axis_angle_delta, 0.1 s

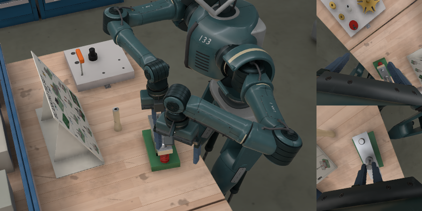R 310 124 150, -1 0 -100, -96 27 1, 17. L 338 360 243, -1 -2 -100, 66 -75 1, 110. Base. Camera 708 1308 1343, -24 -70 -67, -94 34 -3

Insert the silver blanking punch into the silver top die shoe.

right position: 0.0 0.0 -0.6; gripper: 1.1
